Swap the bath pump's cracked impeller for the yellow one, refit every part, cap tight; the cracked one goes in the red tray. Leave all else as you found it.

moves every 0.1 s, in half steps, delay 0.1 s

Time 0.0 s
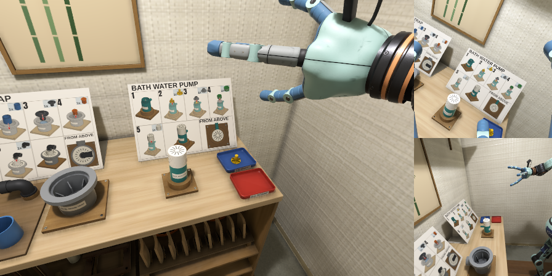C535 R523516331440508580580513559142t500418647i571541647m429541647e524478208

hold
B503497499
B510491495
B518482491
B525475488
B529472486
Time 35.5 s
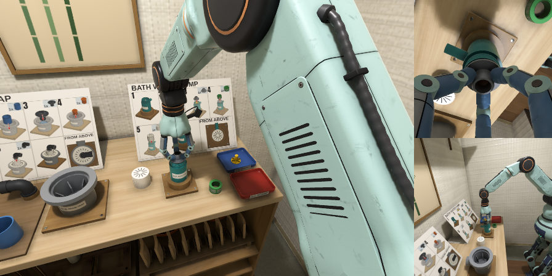C535 R481604377500600500524500403020t500482646i516509646m485509646e518499309

R500466500
R500468500
R500480500
hold
hold
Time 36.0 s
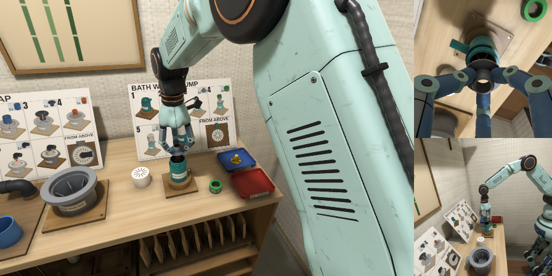C535 R481597377500600500524500403020t500482646i516509646m485509646e519497307

R521502518500506500500
R544506538500516500500
R563518556499524501500
R574534564500528500500
R573558563500526500500
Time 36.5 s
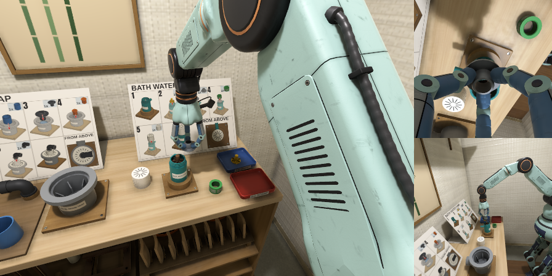C535 R494602388500600500508500400020t500482646i516509646m485509646e523501314

R561578555500522500500t500516492i480488488m519488488
R544594541501516499500t500518491i478487486m521487487
R530604527501512499500t500520489i475486483m523486484
R514592514503506500500t500521488i474485482m525485483
R506570506t500521489
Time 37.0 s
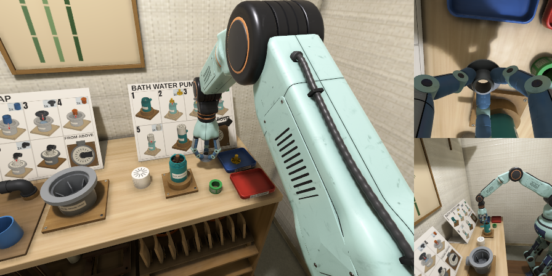C535 R505626398500600499494499400019t500482646i515509646m485509646e525516328

R501548501i475485483
R500532500t500518491i477486486m522487486
R499516499t500515493i482489489m517489489
hold
Rm517489490
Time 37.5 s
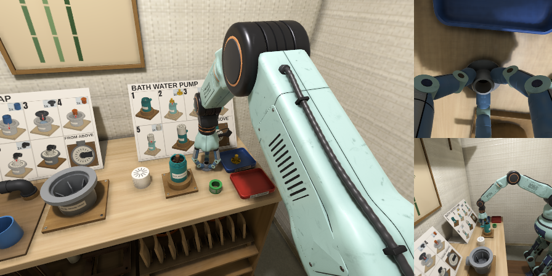C535 R505634398500600500494500400020t500482646i516509646m485509646e524520330

Rt500515493
Rt500511495i486491492m514492493
R500500500t500504499i495497498m505497498
R500498500t500499500i501500500m499500500
Rt500497500i503502500m497501500
R500496500t500495500i504502500m496502500
R500482500t500494500i505503500m495503500
R500470500t500496500
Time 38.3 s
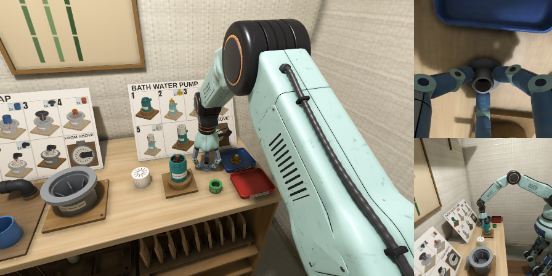C535 R505632398500600500494500400030t500476647i520512646m481511646e524518329

R500478500i502501500
hold
hold
hold
R499470499t500505500i496497500m504497500
R497436497
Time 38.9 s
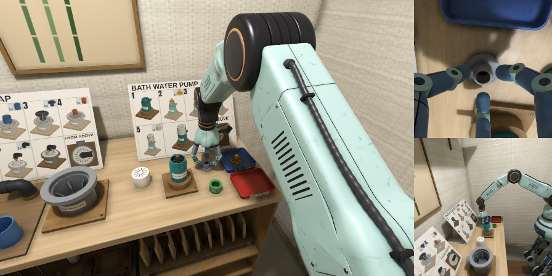C535 R505629398500600500494500400035t500475647i522513647m478513647e525516327

R489404489500496500500t500505500i496497500m504497500
R479390479500492500500t500503499i496498499m504498499
R461386465499486499500t500510496i488494494m512493494
R444400451499480499500t500504498i495497498m505497498
R426434436499472499500t500508497i490494495m510494495
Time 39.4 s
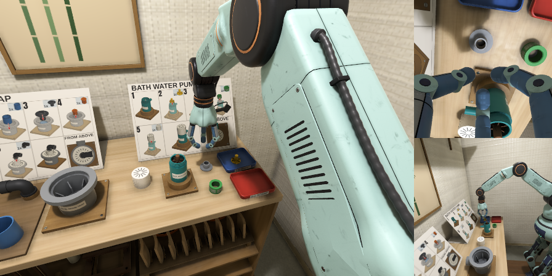C535 R499601392500600501502501400013t500485645i512507644m488507644e524501315

R417470427497468500500t500495502i505503503m494503503
R432514438499474501500
R453546459499484501500t500494503
R477554480499492501500m497502502
R493544496i502501501
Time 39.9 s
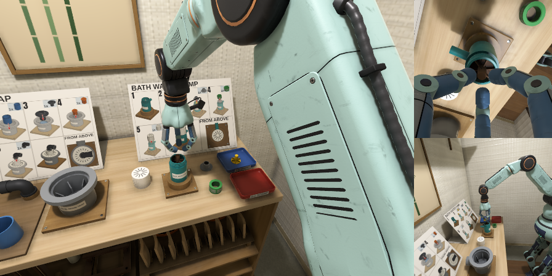C535 R482601377500600500524500403020t500481646i515509646m484509646e518498309

R500526500
R500508500500500500500
hold
hold
Rt500506500i496497500m505497500
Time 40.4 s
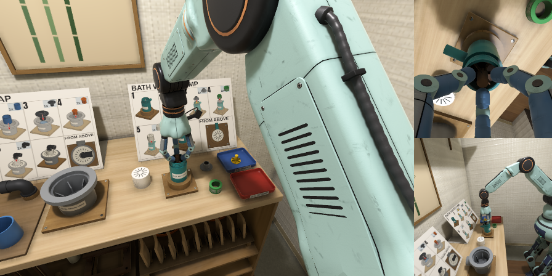C535 R481606377500600500524500403022t500481647i516510647m483509647e517500310

hold
Rt500506500i495497500m505497500
Rt500506500i495498500m505497500
Rt500501500i495498500m501500500
Rt500505497i494497497m507496496
Rt500513492i484491489m517491489
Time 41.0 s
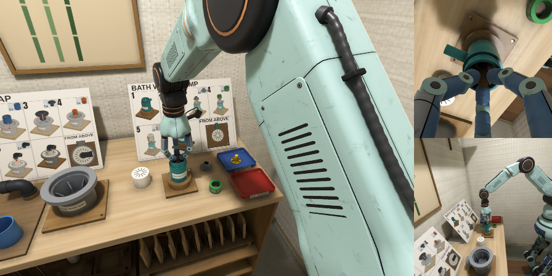C535 R481606377500600500524500403011t500487648i512507648m488507648e517500310

Rt500521487i476486481m525486481
R500498500t500521487i475485480m526485480
R500488500t500520488i476486482
R500474500m525485481
R500468500
